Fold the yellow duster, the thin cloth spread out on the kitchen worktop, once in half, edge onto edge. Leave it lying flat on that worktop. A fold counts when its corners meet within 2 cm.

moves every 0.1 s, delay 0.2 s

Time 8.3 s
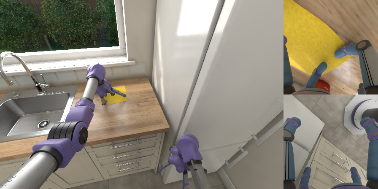C539 R552699320500600500401500485195t500390679i609500679m500609679r391500679 L430654421497598521515521403034t500526662i646500657m500472663r354500657

L471503465
L471503466499502500500t500503502
L474503469499502500500
L478503472498502500500t500503502
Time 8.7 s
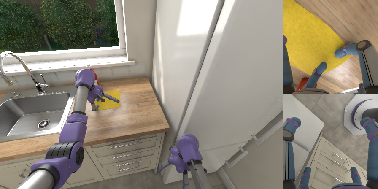C539 R552699320500600500401500485195t500390679i609500679m500609679r391500679 L417654405498598521511521403035t500527662i646500657m500472663r354500657

L480503475498502500500t500504503
L483501480499502500500
L490497488
L497492493499500500500
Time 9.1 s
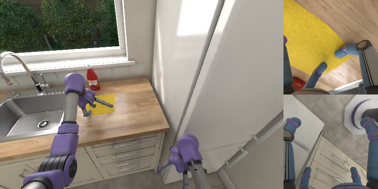C539 R552699320500600500401500485195t500390679i609500679m500609679r391500679 L410654396498598520508520402035t500527662i646500657m500472663r354500657

L505486486495497500500
L509485476491494499500t500498499
L512491470489493499500t500498498
L511499470489494499500t500498498
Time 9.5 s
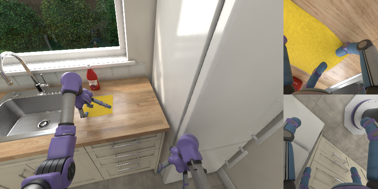C539 R552699320500600500401500485195t500390679i609500679m500609679r391500679 L410649388499599514512514402038t500530665i646500657m500472663r354500657

L507502482
L502501494
hold
hold
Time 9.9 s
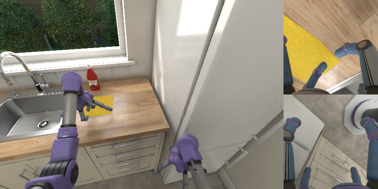C539 R552699320500600500401500485195t500390679i609500679m500609679r391500679 L413649380499600505518505402036t500528663i646500657m500472663r354500657

L501510500497500499500
L502520500495499499500
L502518501496499499500
L501510500
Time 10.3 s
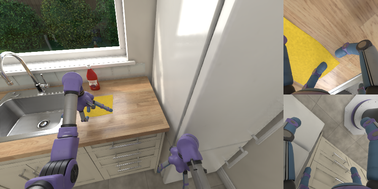C539 R552699320500600500401500485195t500390679i609500679m500609679r391500679 L414652380500600501518501402036t500528663i646500657m500472663r354500657

hold
hold
hold
L500501500t500495500m500504501
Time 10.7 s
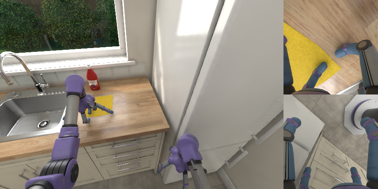C539 R552699320500600500401500485195t500390679i609500679m500609679r391500679 L414656380500600499518499402036t500528663i646500657m500473662r354500657

hold
Lt500495500m500504501
Lt500496500m500504501
Lt500496500m500504501
Lt500496500m500504501
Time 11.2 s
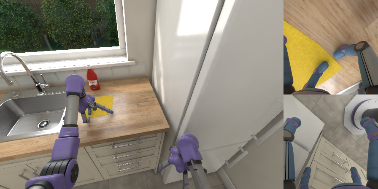C539 R552699320500600500401500485195t500390679i609500679m500609679r391500679 L414656380500600499518499402025t500522663i646500657m500478662r354500657

Lt500495500m500504501
Lt500495500m500504501
Lt500495500m500504501
Lt500495500m500504501
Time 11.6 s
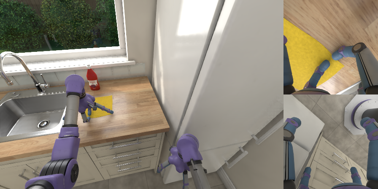C539 R552699320500600500401500485195t500390679i609500679m500609679r391500679 L414656380500600499518499402013t500517662i646500657m500484662r354500657

Lt500496501m500504501
Lt500496501m500504501
Lt500495500m500504501
Lt500495500m500504501
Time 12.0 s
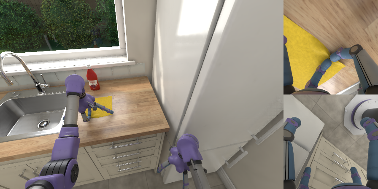C539 R552699320500600500401500485195t500390679i609500679m500609679r391500679 L414656380500600499518499402001t500511663i646500657m500490662r354500657

Lt500499499m500501499
Lt500496497i498500501m500505497r503500502
Lt500495496i494500505m500507495r508500506
Li493500506r508500506
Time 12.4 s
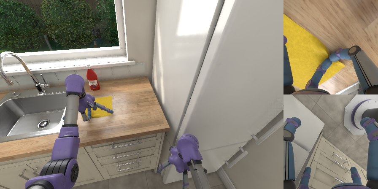C539 R552699320500600500401500485195t500390679i609500679m500609679r391500679 L414655380500600499518499402000t500509664i646500658m500491663r354500657

L500499500i492500506r507500506
L500494501i492500506r507500505
L497490506501500500500i492500506r508500506
L493489513503500500500i492500505r508500505
